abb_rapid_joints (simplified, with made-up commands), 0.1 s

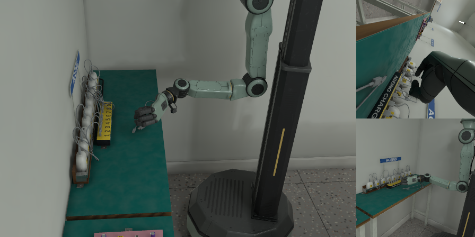R joints -17 -13 108 68 -40 -147, 528 269 89, 92 28 -26, -28 96 6, 4, tips 22 39 129, 24 73 130, 8 52 89, -13 48 80. Torso joints 655. Base. Camera 144 1732 1114, 11 -82 -56, -99 -15 4
MoveAbsJ [-17.4,-12.6,108.0,67.8,-40.1,-147.3], v10, fine, tool0;
g_MoveTo 4.4;
Set_thumb [22.0,39.2,128.8];
Set_index [23.9,73.4,130.2];
Set_middle [8.1,52.1,89.3];
Set_ring [-13.3,48.4,79.8];
Set_torso [654.9];
Set_base [0.0,0.0,0.0];

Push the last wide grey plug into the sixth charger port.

MoveAbsJ [-17.3,-12.5,107.8,67.9,-40.2,-147.3], v30, fine, tool0;
g_MoveTo 4.6;
Set_thumb [22.1,38.5,129.0];
Set_index [23.7,73.0,130.0];
Set_middle [8.1,52.3,88.7];
Set_ring [-13.3,48.4,79.9];
Set_base [-1.3,0.0,0.0];
